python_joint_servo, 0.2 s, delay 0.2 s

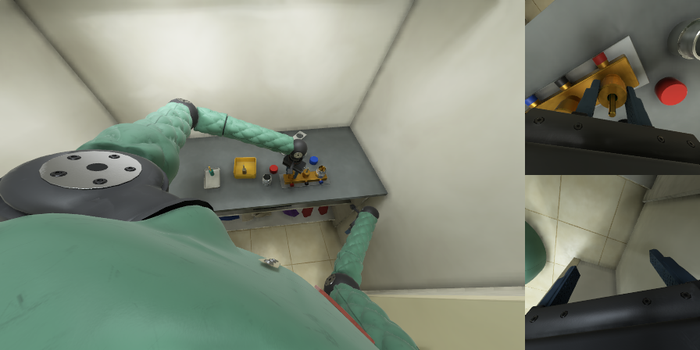R joints 17 -8 15 57 -12 -72 -80, 732 -233 577, 0 0 -100, 95 -30 0, 110. L joints 57 46 -91 101 61 -71 -122, 673 219 867, -1 0 -100, 4 100 0, 39. Torso joints 930. Base. Head 34 55. Camera 124 44 1677, 46 31 -83, 56 -83 0
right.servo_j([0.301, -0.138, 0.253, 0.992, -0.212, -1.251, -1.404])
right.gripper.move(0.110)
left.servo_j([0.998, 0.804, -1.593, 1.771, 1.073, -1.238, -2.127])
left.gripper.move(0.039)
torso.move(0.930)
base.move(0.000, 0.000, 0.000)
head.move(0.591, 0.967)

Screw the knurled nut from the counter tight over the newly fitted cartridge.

left.servo_j([0.998, 0.805, -1.593, 1.771, 1.075, -1.238, -2.138])
left.gripper.move(0.054)
